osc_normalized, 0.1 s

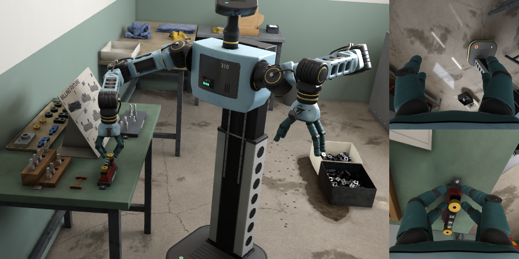R 476 -231 72, 0 0 -100, -77 64 0, 25, tips 19 -21 131, 19 21 131, -19 22 131, -19 -21 131. L 329 472 318, 0 0 -100, 0 -100 0, 112, tips 19 66 131, 19 -66 131, -19 -66 131, -19 66 131. Base. Camera 1428 949 867, -71 -57 -41, -64 76 5

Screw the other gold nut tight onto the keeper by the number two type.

[0.019, -0.003, 0.000, -0.003, 0.001, 0.243, 0.72, 0.000, 0.000, 0.000, 0.000, 0.000, 0.000, 0.000, -0.012, 0.001, 0.000, 0.000, 0.000, 0.000, 0.000, 0.000, 0.000, 0.000, 0.000, -1.00, 0.000, 0.000, 0.000, 0.000, 0.000, 0.000, 0.000, 0.000, 0.000, 0.000, 0.000, 0.000, 0.000, 0.000, 0.000]
